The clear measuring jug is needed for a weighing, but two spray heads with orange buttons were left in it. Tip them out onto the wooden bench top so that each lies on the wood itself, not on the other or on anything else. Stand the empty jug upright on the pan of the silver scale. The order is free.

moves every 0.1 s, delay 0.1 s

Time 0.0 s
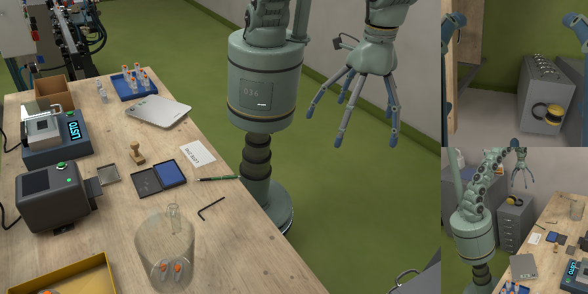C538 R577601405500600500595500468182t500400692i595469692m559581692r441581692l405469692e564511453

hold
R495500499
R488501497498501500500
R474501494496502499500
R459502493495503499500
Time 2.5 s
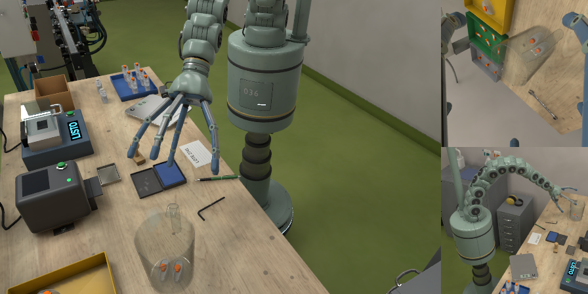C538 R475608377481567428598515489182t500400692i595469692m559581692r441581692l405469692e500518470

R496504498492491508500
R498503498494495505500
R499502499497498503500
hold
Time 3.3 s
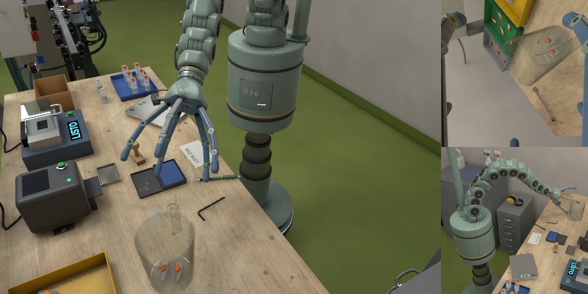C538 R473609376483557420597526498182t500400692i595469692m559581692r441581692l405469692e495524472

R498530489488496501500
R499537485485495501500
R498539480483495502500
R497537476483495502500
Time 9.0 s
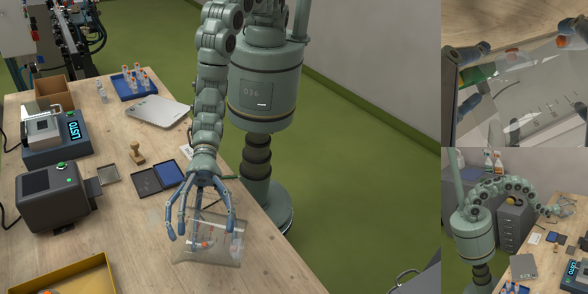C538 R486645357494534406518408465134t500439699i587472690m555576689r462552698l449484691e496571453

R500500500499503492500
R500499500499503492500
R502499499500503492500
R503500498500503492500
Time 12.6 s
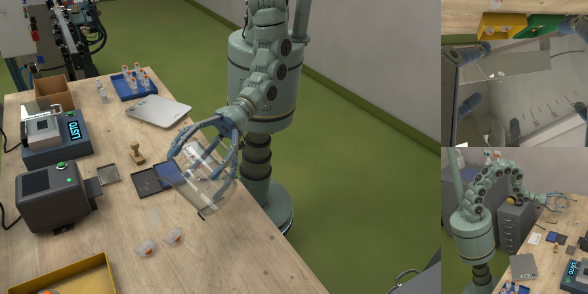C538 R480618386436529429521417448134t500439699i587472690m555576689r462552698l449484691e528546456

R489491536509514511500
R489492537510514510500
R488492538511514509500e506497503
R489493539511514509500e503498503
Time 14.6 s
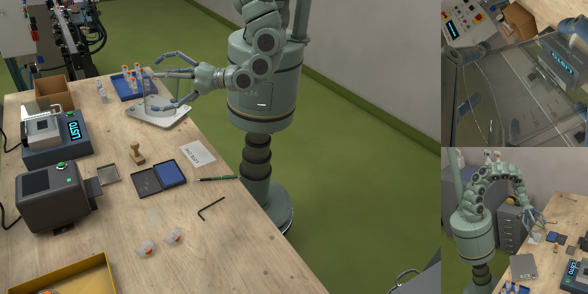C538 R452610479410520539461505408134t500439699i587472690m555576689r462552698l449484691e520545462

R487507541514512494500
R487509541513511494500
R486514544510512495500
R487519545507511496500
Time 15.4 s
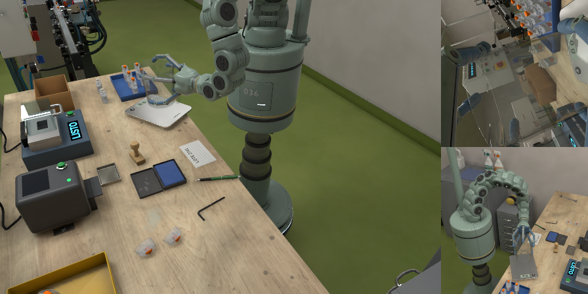C538 R444623514426517565441530425134t500439699i587472690m555576689r462552698l449484691e498559469

R501523503
R501514502
R500504501
hold
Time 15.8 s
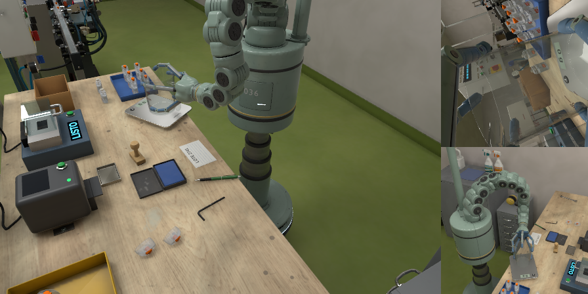C538 R443632516426517565441530425134t500439699i587472690m555576689r462552698l449484691e501568462

hold
hold
R500501500
R500504500
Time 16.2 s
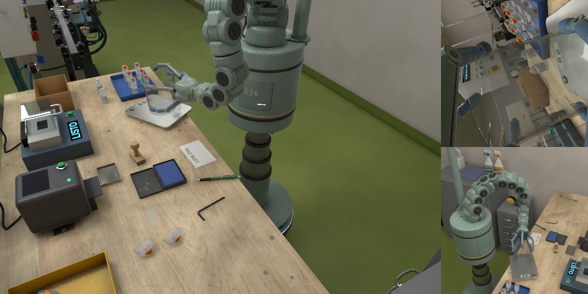C538 R443633516426518565441530425134t500439699i587472690m555576689r462552698l449484691e501567462

R501505499
R501506499
R500506500
R500506500
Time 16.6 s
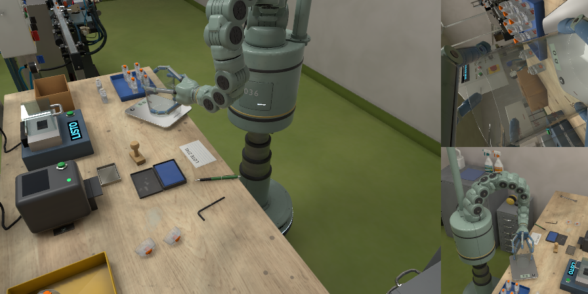C538 R443635516426517565441530425134t500439699i587472690m555576689r462552698l449484691e502570461

R500499500
hold
hold
hold
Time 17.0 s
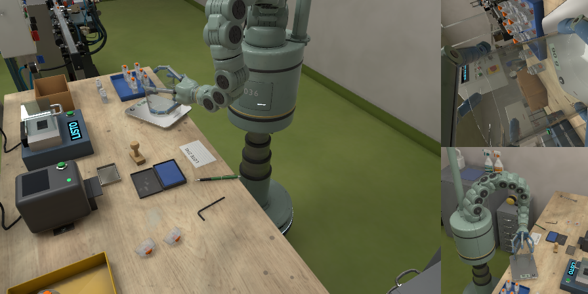C538 R443635516426518565441530425134t500439699i587472690m556576689r462552698l449484691e501569461

hold
hold
Rt500510499i492503502m496494502r510486500
Rt500502500i499500500m499499500r502498500
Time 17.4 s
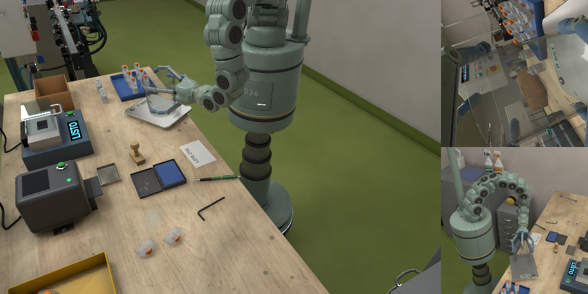C538 R443635516426517565441530425134t500439699i587472690m556576689r462552698l449484691e501569461

Rt500499500i501500500m500501500r499501500l499500500
Rt500500501i501500500m501501500l498499500
Rt500500501i501500501m501502500r499502501l497499500
Rt500499500i502499500m501502500r498502501l497499500
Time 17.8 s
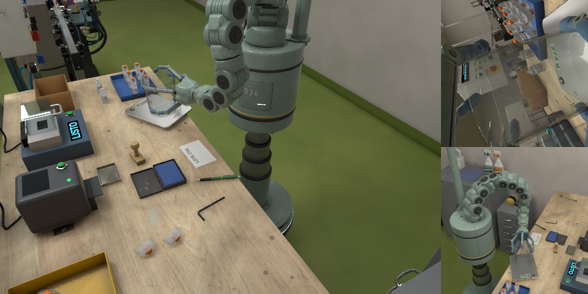C538 R443635516426517565441530425139t500436699i589471689m557578689r461554698l448483691e501569461

R503499498t500487498i505498501m503504501r492512500l490497500
R506497495t500473494i507498501m503504502r487519497l480494500
R511492490t500470493i504499501m501502502r486519495l472491500
R516487486t500480495i500500501m499499502r490513495l472491500
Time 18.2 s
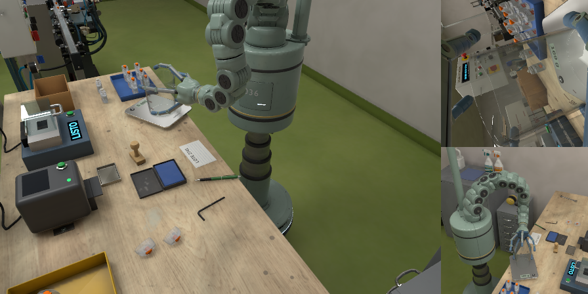C538 R445634515426518565441530425170t500415696i597469690m561583690r449570697l432478692e503569461

R521480482t500491498r495508496l478493499
R525473479
R528467477r498502499
R528464477t500500499m499499500
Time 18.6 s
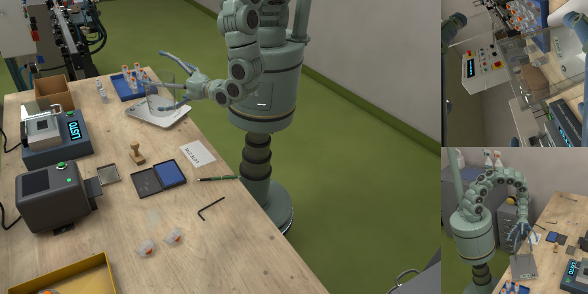C538 R454624506426518565441530425182t500400692i596469691m559582691r442580692l405469691e511560458

R525465479
R521469482
R514477488t500499500
R508485493
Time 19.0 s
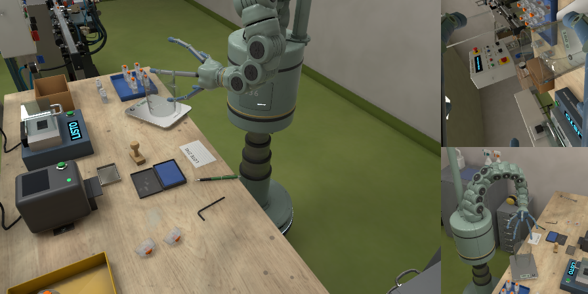C538 R464610497426519565442530425182t500400691i596469691m559581691r441581692l405469691e520546457

R503494497
R501499498501500501500
Re514500487
hold
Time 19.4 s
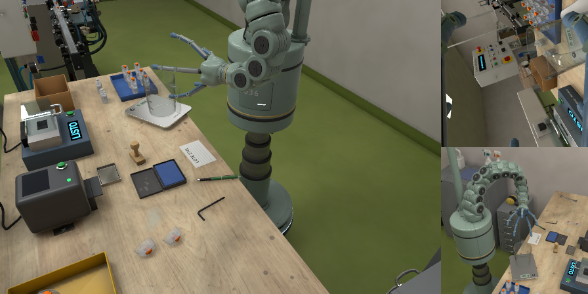C538 R466607496426517565441530425182t500399691i596469691m559581691r441581692l405469691e523544457

hold
hold
hold
hold
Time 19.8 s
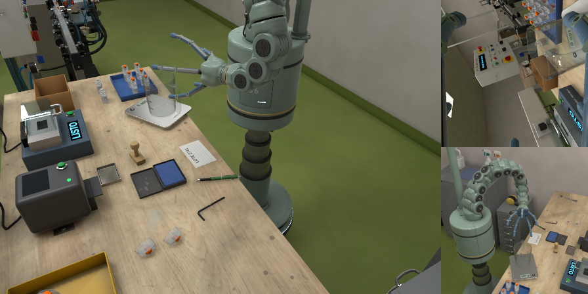C538 R466607496426517565441530425182t500399691i596469691m559581691r441581692l405469691e526544454

hold
hold
hold
hold
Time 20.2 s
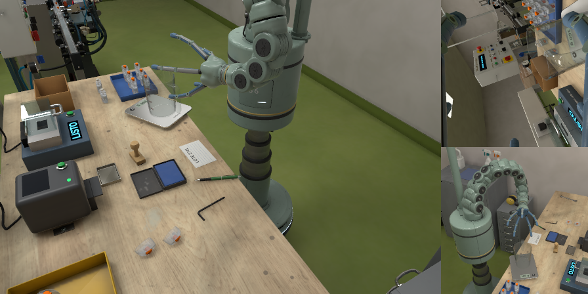C538 R466607496426517565441530425182t500399691i596469691m559581691r441581692l405469691e525543454

hold
hold
hold
hold
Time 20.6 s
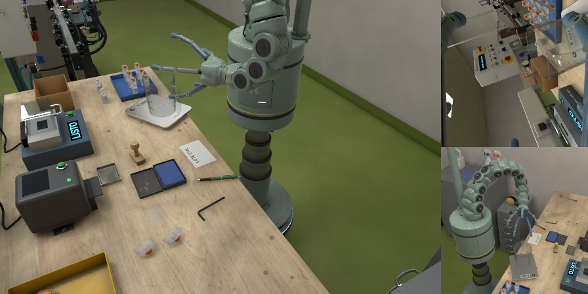C538 R466607496426517565441530425182t500399691i596469691m559581691r441581692l405469691e525543454

hold
hold
hold
hold
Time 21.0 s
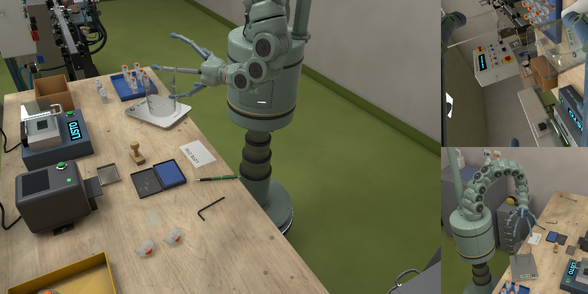C538 R466607496426517565441530425182t500399691i596469691m559581691r441581692l405469691e525543454

done
